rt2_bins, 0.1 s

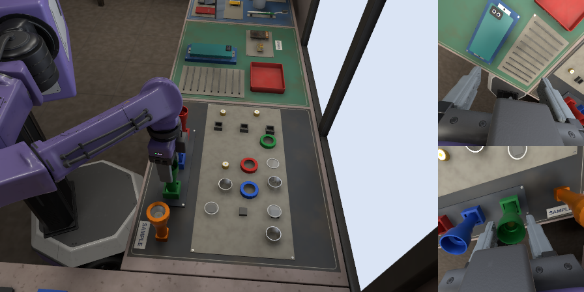R 299 -408 109, 1 0 -100, -48 -88 0, 49. L 581 82 230, 0 0 -100, 0 -100 0, 94. Base. Camera 224 -873 722, 26 60 -75, 94 -35 4

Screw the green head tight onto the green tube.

0 128 128 128 128 129 129 122 128 128 128 128 128 128 0 128 128 128
